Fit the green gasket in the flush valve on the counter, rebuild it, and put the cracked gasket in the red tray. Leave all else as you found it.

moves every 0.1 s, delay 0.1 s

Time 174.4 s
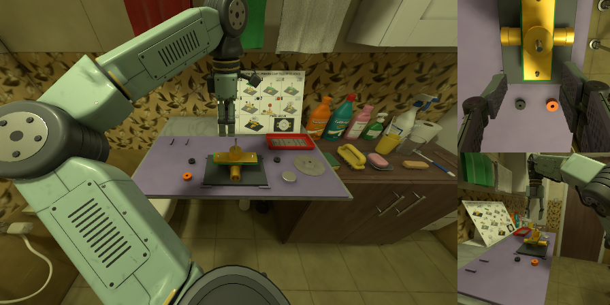C541 R494559351501600500500500400055e438535289

R451509512
R453516511
R460527510
R466536509
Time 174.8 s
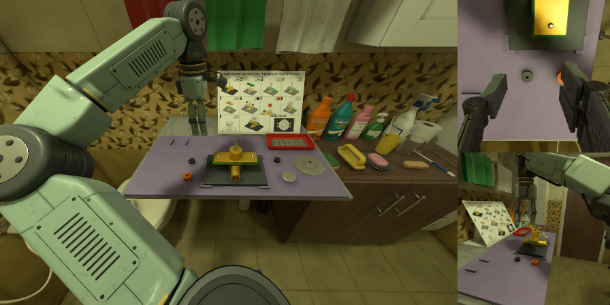C541 R473564356501600499500499400055e431542285

R476542506
R484545503e486520490
R492537502e492508490
R497527501e496499491
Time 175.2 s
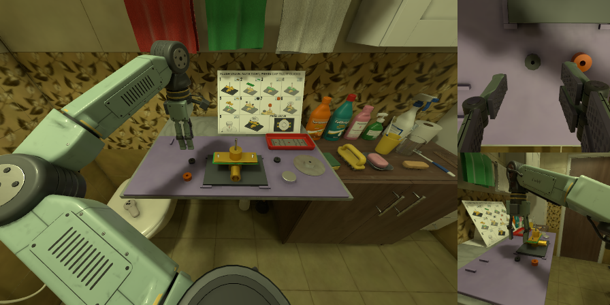C541 R464583358501600499500499400055e425550281

R500514500e498498494
Re500498498
hold
hold
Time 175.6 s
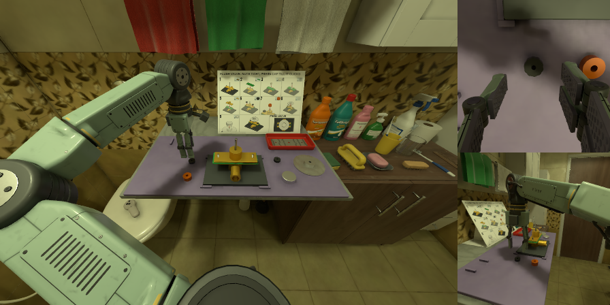C541 R464588358500600500500500400055e425549280

R500511500500500500492
R500522500
R499527500
R500526500
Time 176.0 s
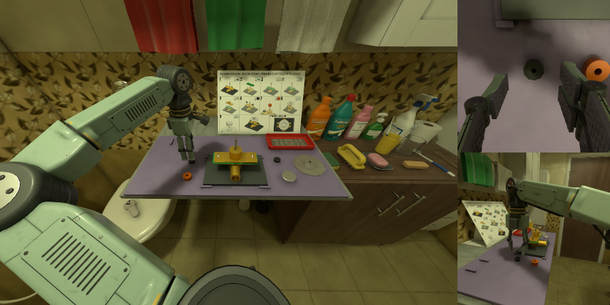C541 R464594358500600500500500400047e423553279

R500520500
R500514500
R500506500
hold
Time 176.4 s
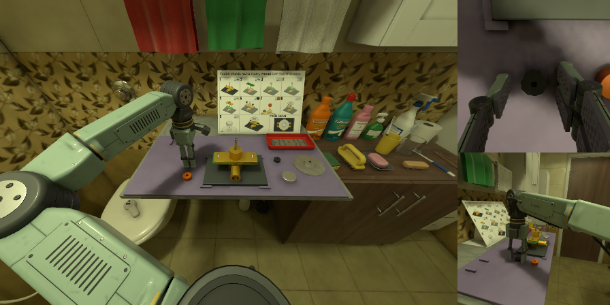C541 R463602358500600500500500400047e422556279

hold
R500500500501500500463
hold
R500500500500500500500
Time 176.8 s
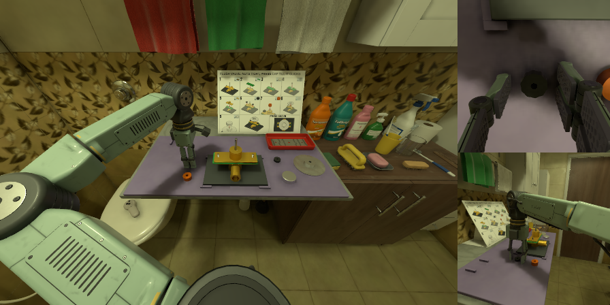C541 R463602358500600501500501400043e422556279

hold
hold
hold
hold
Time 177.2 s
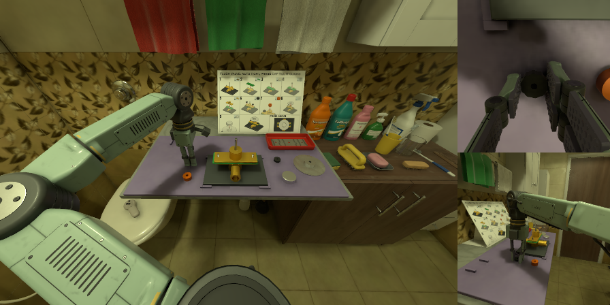C541 R463602358500600500500500400025e422556279

hold
hold
hold
hold
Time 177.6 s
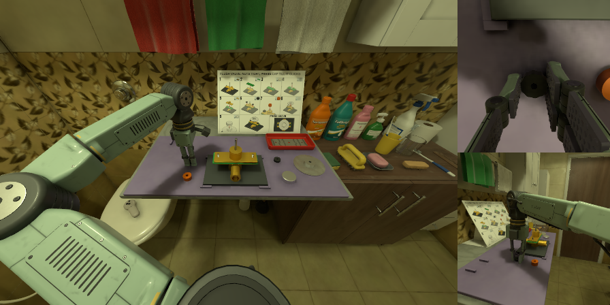C541 R463602358500600500500500400025e422556279

hold
R500491500500488500500
R501481499500474500500
R502474499500463500500
R504472498500457500500
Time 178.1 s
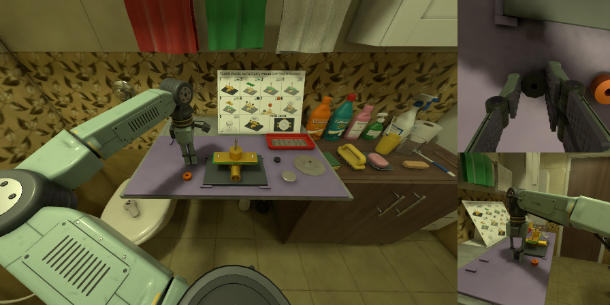C541 R464597358500600500526500403025e424550278

R506472498500453500500
R509474497500453500500e508483500
R512477496500453499500e507487501
R514480494500452499500e505492502
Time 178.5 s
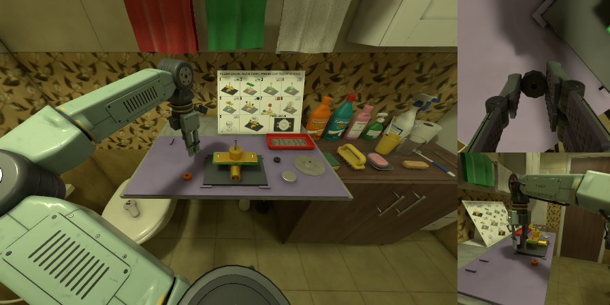C541 R467585357500600501583500444025e428541277

R516483493499453500500e505493503
R518486493499453500500e505494504
R522488492500452500500e505496505
R523491492500453500500e505494503
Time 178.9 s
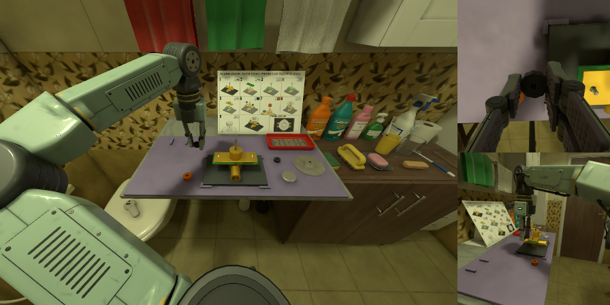C541 R475578354500600500599500512025e430538279

R526494491500452499500e505496505
R527497490500453499500e504500508
R524500491499456499500e503500507
R520503492499460499500e502504509
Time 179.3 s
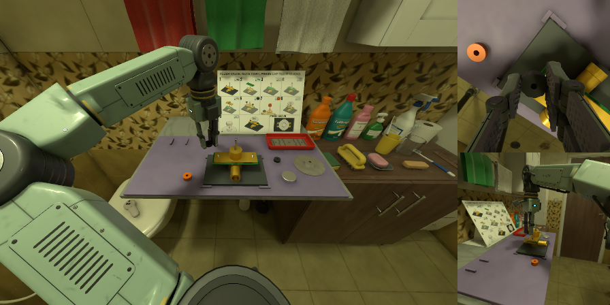C541 R486575350500600501567500574025e432537281

R513508495500469500500e500506506
R506512498500478500500
R503507499500488499500
R501502499
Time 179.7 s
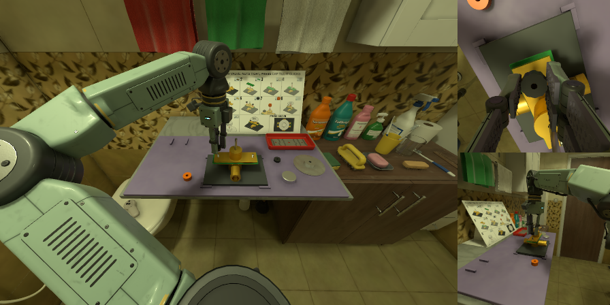C541 R491579348500600500531500595025e432538282

hold
hold
hold
R500501500
R500502500
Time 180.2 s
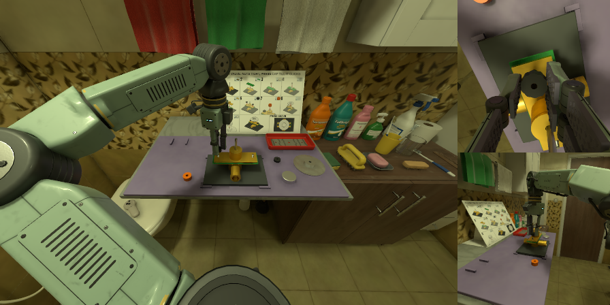C541 R491579348500600500529500596025e432538282

R500504500
R500505500
R500505500
R500505500
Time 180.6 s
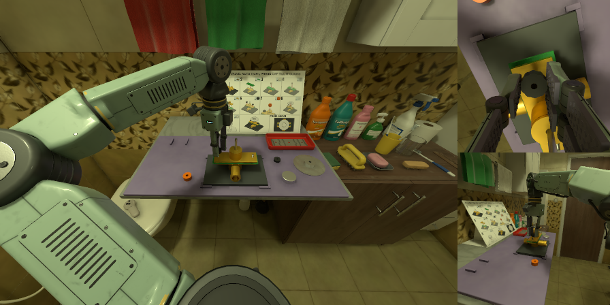C541 R491581348500600500530500596025e431539282

R500505500
R500505500
R500505500
R499505500
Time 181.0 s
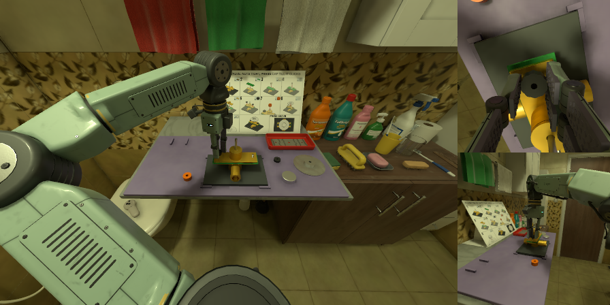C541 R491583348500600500530500596025e431540282

hold
hold
R500501500500512501500
R500501500500526501500
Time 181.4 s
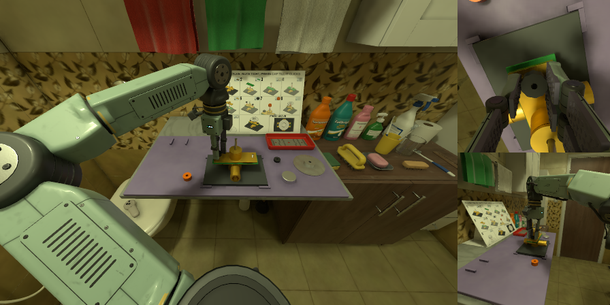C541 R491584348500600500532500595025e431540283

R499501500500540500500
R499501500500551500500
R499501500500557500500e497519511
R499501500500558500500e499511506
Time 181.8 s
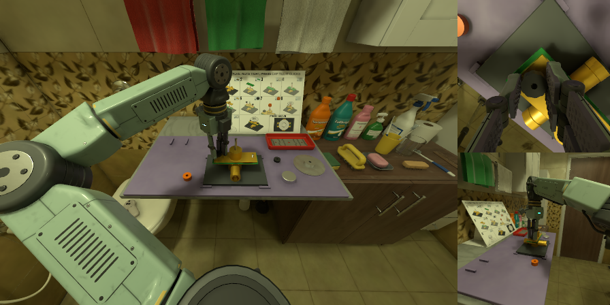C541 R491584348500600500583500556025e429548287

R499501500500559501500e500502501
R499501500500558501500e500503502
R500501500500559500500e500500500
R500501501500558501500e500500501
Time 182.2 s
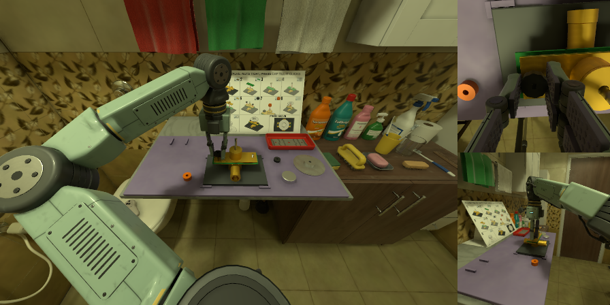C541 R491584348500600500596500471025e429549288

R500501501500557501500e500500501
R500501500500558500500e500499499
R500501500500557500500e500502501
R500501500500558501500e500500500
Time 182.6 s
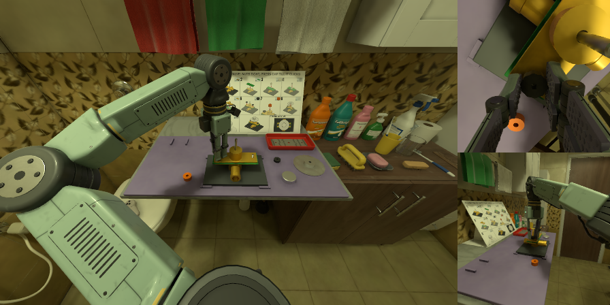C541 R491584348500600500539500408025e429550288

R500501500500558500500e500501501
R500501500500557500500e500500500
R500501500500558500500e500499499
R500501500500559500500e500501500
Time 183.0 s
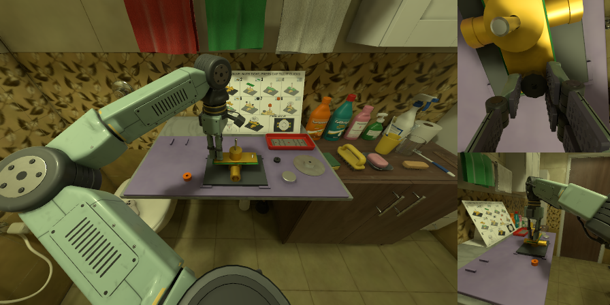C541 R491584348500600500454500411025e429550288

R500501500501557500500e500499499
R500501500501558500500e500499499
R500501499500557500500e500499499
R500501499500558500500e499508504
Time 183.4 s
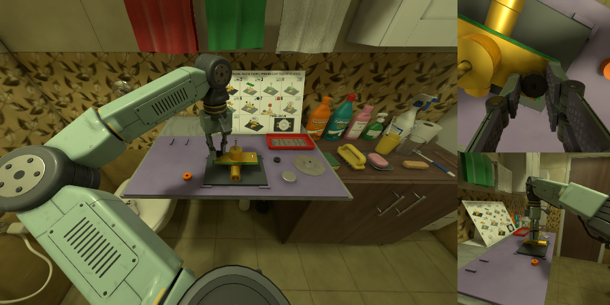C541 R491584348500600500402500479025e429549288

R500501499500558500500e499504502
R500501499500554500500e499505502
R500501499500533500500
R500501500500512500500
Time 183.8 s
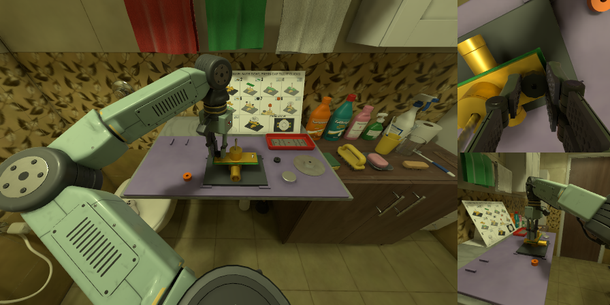C541 R491584348500600500417500556025e429552289

R500501500500502500500
hold
hold
R499501500500488500510
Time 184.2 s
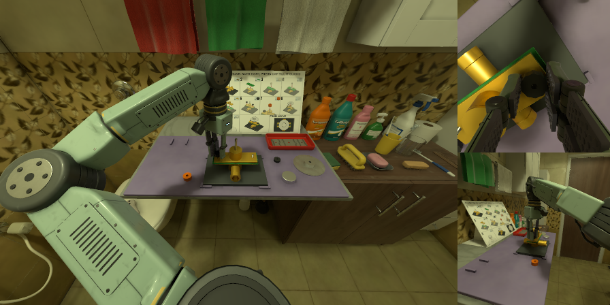C541 R491584348500600500420500559025e429552290

R499500500500474500509
R500500500500459500500
R500499500500449500500e504475487
R500499500500443500500
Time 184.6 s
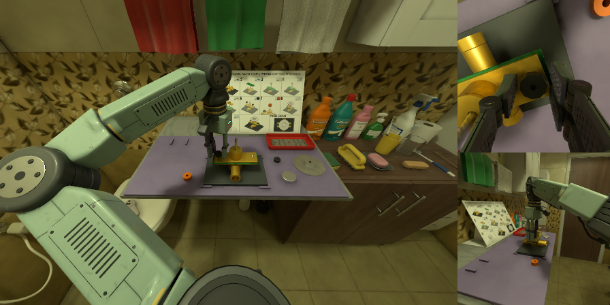C541 R491584348500600500402500518034e430545286

R500499500500442500500e503483490
R500500500500443500500e501494496
R500500500500443500500e499501500
R500500500500444500500e499501500
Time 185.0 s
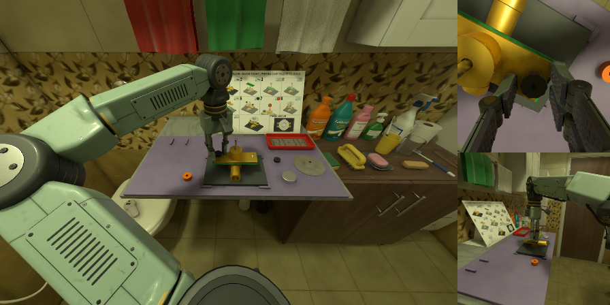C541 R491584348500600500423500436034e431541283

R500500500500443500500e500498498
R500500500500444500500e499502500
R500500500500444500500e499500499
R500500500500444500500e500498498
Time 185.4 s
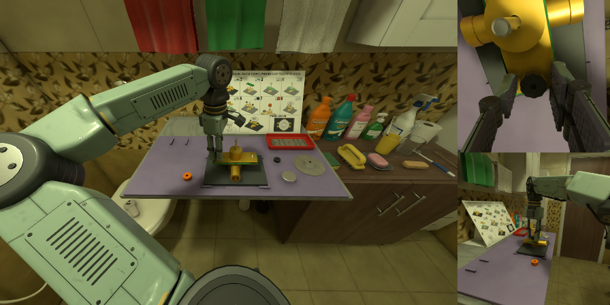C541 R491584348500600500499500400034e431541283

R500500500500444500500e499503501
R500500500500443500500e500500499
R500500500500444500500e500499499
R500500500500443500500e499503501
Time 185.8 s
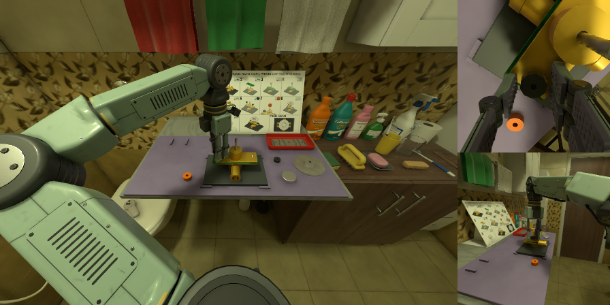C541 R491584348500600500574500433034e431540283

R500500500500443500500e500499499
R500500500500444500500e500499499
R500500500500444500500e499502501
R500500500500444500500e499501500
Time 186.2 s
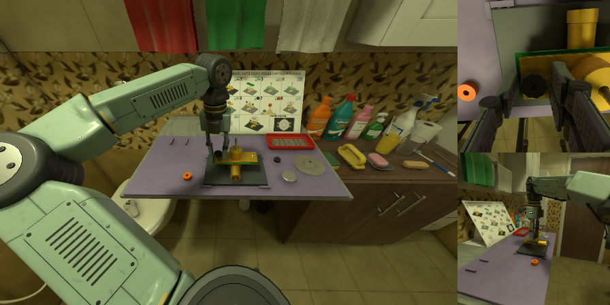C541 R491584348500600500599500513034e431541283

R500500500500443500500e499502501
R500500500500443500500e500500500
R500500500500443500500e501498499
R500500500500444500500e500502501
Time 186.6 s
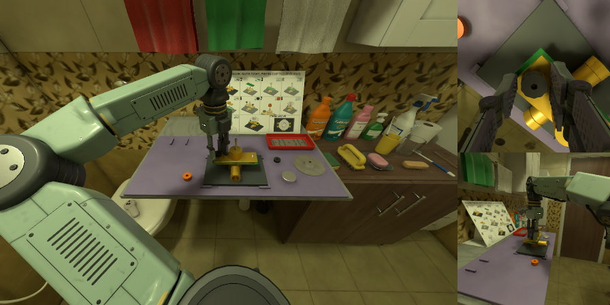C541 R491584348500600500554500584034e431541283

R500500500500444500500e501495497
R500500500500443500500e501494497
R500500499500447500500e502493497
R500500500500468500500
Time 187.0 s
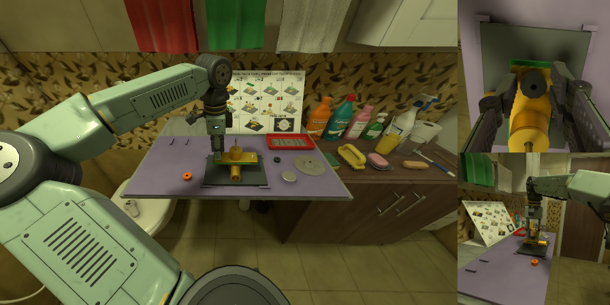C541 R491584348500600500473500596034e431539282

R500500501500488500500
hold
R500500500
R500500500500503500476
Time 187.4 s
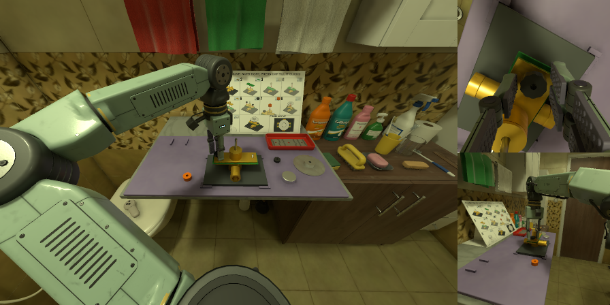C541 R491584348500600500454500589034e432538282

R500500499500513500500
R500500499500525500500
R500500500500539500500
R500500500500550500500e494525513
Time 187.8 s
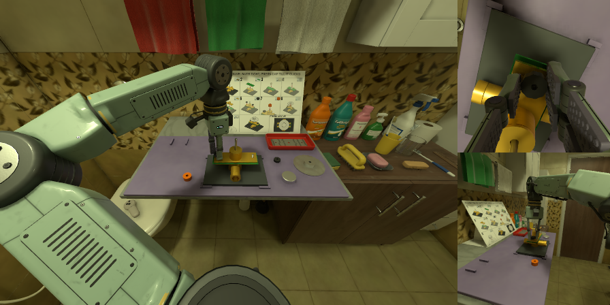C541 R491584348500600500480500598026e430542284

R500500500500556500500
R500500500500555500500e498515508
R500500500500556500500e499508504
R500500499500556500500e500500499
